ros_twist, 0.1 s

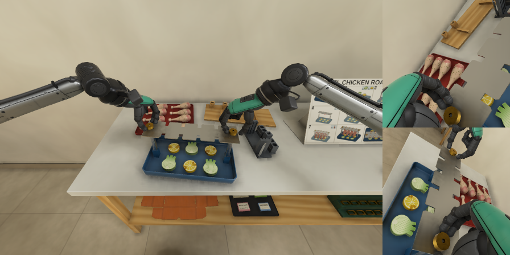R 487 -146 183, 0 -1 -100, 34 94 -1, 32, tips 15 23 125, 24 70 125, 6 71 125, -10 40 64, -21 40 56. L 519 153 185, 0 -1 -100, -87 49 0, 32, tips 15 -24 124, 24 -71 125, 7 -70 125, -10 -40 64, -21 -39 57. Base. Head 0 34. Camera 137 0 498, 76 0 -65, 0 -100 0

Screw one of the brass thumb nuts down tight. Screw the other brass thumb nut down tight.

right_twist: {linear: {x: -0.001, y: -0.003, z: 0.004}, angular: {x: 0.01, y: 0.00, z: 1.95}}
right_gripper: {position: 0.022}
right_thumb: {thumb_x: -0.002, thumb_y: 0.009, thumb_z: 0.000}
right_index: {index_x: 0.000, index_y: 0.000, index_z: 0.000}
right_middle: {middle_x: 0.000, middle_y: 0.000, middle_z: 0.000}
right_ring: {ring_x: 0.000, ring_y: 0.000, ring_z: 0.000}
right_little: {little_x: 0.000, little_y: 0.000, little_z: 0.000}
left_twist: {linear: {x: 0.000, y: 0.000, z: 0.000}, angular: {x: 0.01, y: 0.01, z: 1.96}}
left_gripper: {position: 0.023}
left_thumb: {thumb_x: 0.000, thumb_y: 0.000, thumb_z: 0.000}
left_index: {index_x: 0.000, index_y: 0.000, index_z: 0.000}
left_middle: {middle_x: 0.000, middle_y: 0.000, middle_z: 0.000}
left_ring: {ring_x: 0.000, ring_y: 0.000, ring_z: 0.000}
left_little: {little_x: 0.000, little_y: 0.000, little_z: 0.000}
cmd_vel: {linear: {x: 0.000, y: 0.000}, angular: {z: 0.00}}
head: {pan: 0.00, tilt: 0.00}
